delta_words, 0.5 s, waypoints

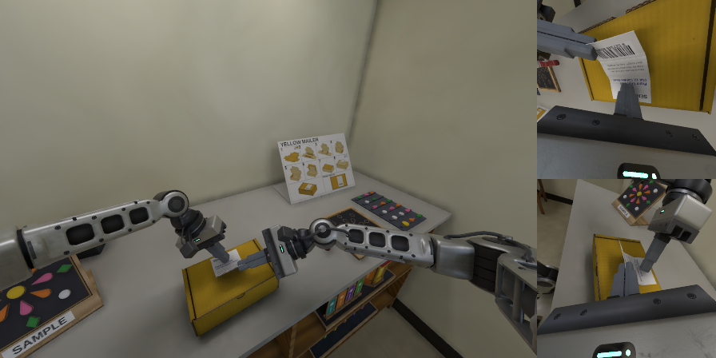R -61 392 292, -91 39 -10, -32 -54 78, 0. L -122 420 337, 47 88 4, -88 47 -9, 0. Base. Camera 1282, 0 47 89, 100 0 0

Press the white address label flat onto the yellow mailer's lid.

R right 4 up 2 near 2 tipaway 0 open 14 L right 1 down 7 away 1 tipaway 0 B500500500
